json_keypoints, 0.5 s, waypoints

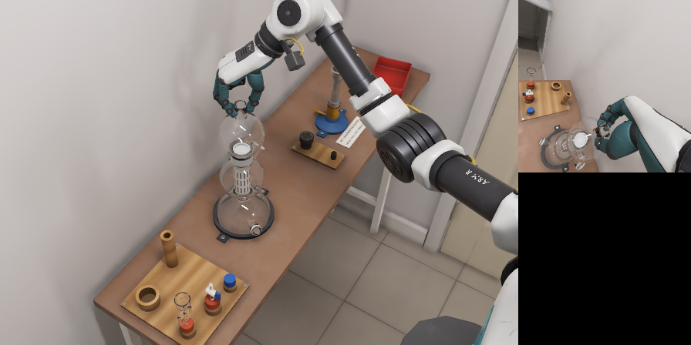R 604 -332 1113, 1 -1 -100, 80 60 0, 17, tips 15 29 125, 25 60 125, 7 61 125, -10 43 56, -22 42 51. Base. Camera 136 396 1872, 34 -58 -74, -86 -50 0
{"arm": {"points": [603.3, -330.8, 1233.1, 589.6, -343.0, 1113.1, 618.9, -321.1, 1113.1], "thumb": [14.6, 29.1, 124.6], "index": [24.6, 60.5, 125.4], "middle": [6.6, 60.9, 125.3], "ring": [-10.4, 43.0, 56.0], "little": [-22.0, 41.7, 51.1]}, "base": [0.0, 0.0, 0.000]}

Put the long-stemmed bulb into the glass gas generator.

{"arm": {"points": [603.7, -331.3, 1234.7, 581.8, -349.0, 1114.8, 626.2, -315.9, 1114.6], "thumb": [14.7, 17.5, 124.8], "index": [24.8, 73.9, 125.3], "middle": [6.7, 73.0, 125.6], "ring": [-10.4, 42.0, 58.0], "little": [-21.3, 41.0, 51.5]}, "base": [0.0, 0.1, 0.000]}
